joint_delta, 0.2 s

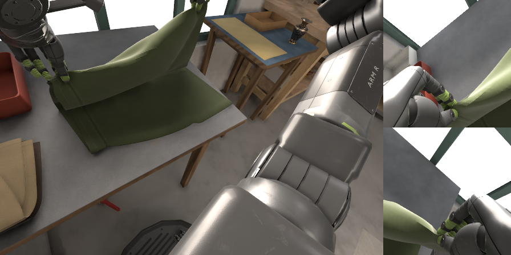R joints 2 111 33 87 100 -75 16, 506 -504 258, -1 0 -100, 99 -15 -1, 0, tips 15 40 124, 22 51 126, 3 50 125, -12 47 122, -28 49 109. L joints 117 -1 -85 79 67 -85 71, 564 -127 145, 0 0 -100, -99 16 0, 0, tips 16 -37 124, 22 -51 126, 9 -51 126, -13 -48 121, -27 -49 109. Torso joints 139. Base. Head -48 45. Camera 162 -64 423, 29 -53 -80, -73 -67 17

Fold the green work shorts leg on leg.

R498500500498500501498500t506539477i497475487m502490494r500500500l500501500 L499499500497500500499500t505461479i496525487m496512493r500499500l500500500 B500500500
